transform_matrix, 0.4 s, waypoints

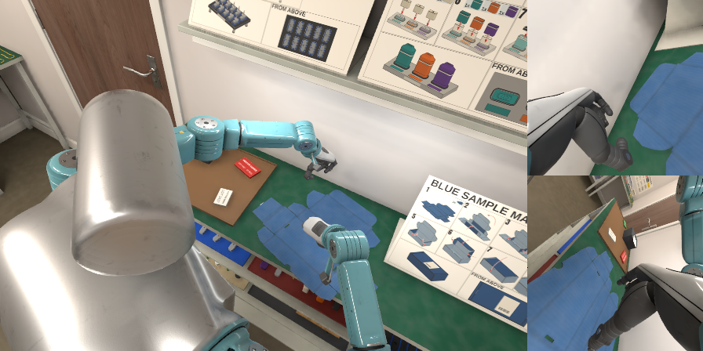R 475 -86 955, 46 -2 -89, 5 100 1, 72, tips 15 -12 123, 15 105 124, 6 43 74. L 668 78 929, -11 2 -99, -97 21 11, 31, tips 16 -15 108, 16 -78 108, 6 -44 74. Base. Camera 17 -292 1741, 48 46 -75, 72 -69 3
right matrix: -0.888 0.045 0.458 0.475 0.043 0.999 -0.016 -0.086 -0.458 0.006 -0.889 0.955; gripper: 0.072; thumb: 0.015 -0.012 0.123; index: 0.015 0.105 0.124; middle: 0.006 0.043 0.074
left matrix: -0.210 -0.972 -0.106 0.668 -0.978 0.209 0.020 0.078 0.003 0.108 -0.994 0.929; gripper: 0.031; thumb: 0.016 -0.015 0.108; index: 0.016 -0.078 0.108; middle: 0.006 -0.044 0.074
base: 0.000 0.000 0.000

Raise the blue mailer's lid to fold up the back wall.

right matrix: -0.881 0.001 0.473 0.478 0.001 1.000 0.000 -0.080 -0.473 0.000 -0.881 0.948; index: 0.016 0.106 0.124
left matrix: -0.211 -0.972 -0.101 0.668 -0.978 0.210 0.020 0.077 0.002 0.103 -0.995 0.929
